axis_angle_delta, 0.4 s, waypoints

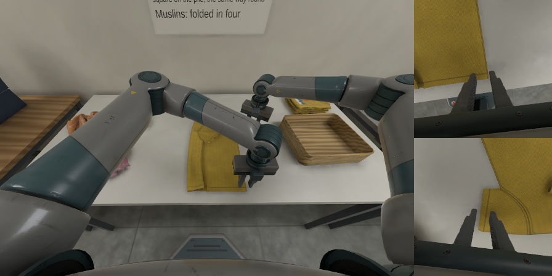R 644 -223 38, 0 1 -100, 54 84 0, 29. L 363 -151 41, 0 0 -100, -1 -100 0, 29. Base. Head 0 49. Camera 134 -2 576, 66 0 -75, 0 -100 0

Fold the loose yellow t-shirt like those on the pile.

right position: 0.0 0.4 -2.4
left position: 0.1 -0.1 -2.4
base: 0.0 0.0 0.0
head: 0.0 -0.2
